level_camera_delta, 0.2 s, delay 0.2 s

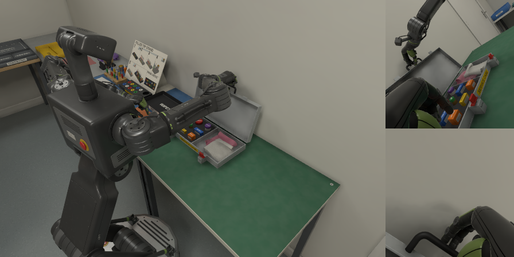R 187 676 1227, 44 82 37, 62 -57 53, 16, tips 15 31 124, 23 63 125, 6 61 125, -10 41 66, -21 39 59. L -289 811 1169, 49 86 -12, -84 50 21, 19, tips 15 -23 124, 15 -70 126, 7 -44 74, -10 -40 66, -21 -39 60. Base. Camera 937, -1 62 79, 100 2 0

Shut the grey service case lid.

R500499500500500500489t500505500i500493500m500492500r500500500l501500500 L500500500500500500499t500500500i499500500m500500499r500500500l500500500 B500500500
